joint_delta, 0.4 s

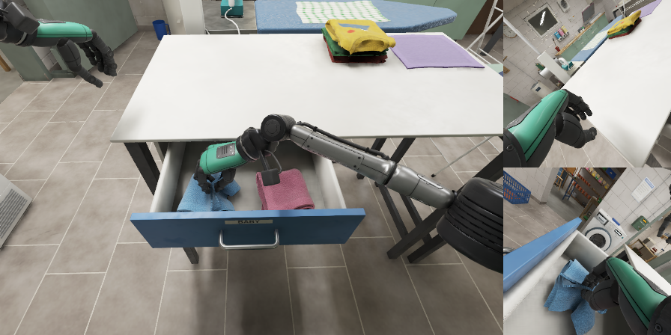R joints 63 23 -71 85 92 -52 -48, 467 90 819, -1 21 -98, -4 98 21, 1, tips 14 41 123, 19 57 125, 3 57 125, -13 51 122, -28 52 109. L joints 85 64 -67 84 93 -54 -9, 630 321 1014, 14 -12 -98, -89 42 -18, 23, tips 15 -28 124, 21 -66 125, 4 -66 125, -13 -66 122, -28 -68 109. Torso joints 235. Base. Head 0 42. Camera 141 0 1282, 65 0 -76, 0 -100 0

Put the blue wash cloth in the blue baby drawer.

R484527512514514499475499t507533482i501478491m501488495r500500500 L500500500500500500500501t500500500m500500500r500500500l500500500 B500500500
